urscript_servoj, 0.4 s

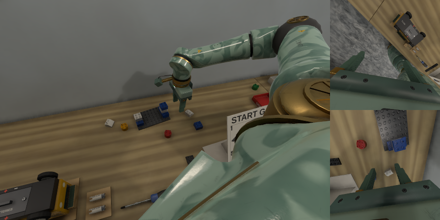R joints 86 77 -105 109 -123 80 -55, 385 -413 104, 0 1 -100, 92 -40 0, 54. L joints 3 139 6 110 164 -91 45, 371 374 427, 0 0 -100, 0 -100 0, 110. Torso joints 368. Base. Head -45 50. Camera 110 -54 600, 45 -45 -77, -71 -71 0
servoj([1.5031, 1.3472, -1.8300, 1.9051, -2.1479, 1.3979, -0.9589]) # right
rq_move(131) # right
servoj([0.0545, 2.4248, 0.1020, 1.9268, 2.8688, -1.5824, 0.7830]) # left
rq_move(0) # left
set_torso([0.368])
set_base([0.000, 0.000, 0.0000])
set_head([-0.7859, 0.8734])

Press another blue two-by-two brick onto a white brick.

servoj([1.4010, 1.5448, -1.8670, 2.0501, -2.2061, 1.2755, -0.8887]) # right
servoj([0.0525, 2.4252, 0.1028, 1.9257, 2.8681, -1.5818, 0.7828]) # left
set_base([0.000, 0.000, 0.0002])
